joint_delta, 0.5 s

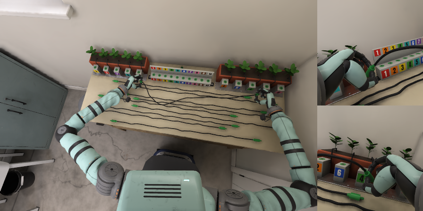R joints 28 77 -29 89 125 -9 -8, 605 -395 68, 48 54 -69, 87 -19 45, 3, tips 15 27 90, 19 48 92, 6 37 53. L joints 52 79 -60 102 123 5 -6, 593 251 73, 35 -65 -67, -89 -1 -45, 2, tips 15 -28 89, 17 -49 92, 5 -38 52. Torso joints 214. Base. Camera 229 -7 940, 25 15 -96, 18 -98 -10

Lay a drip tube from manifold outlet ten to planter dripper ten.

R444477516581547814477497t502513493i499488492m500500500 L600329389570634895309498t503488494i501512493m500500501 B500500500
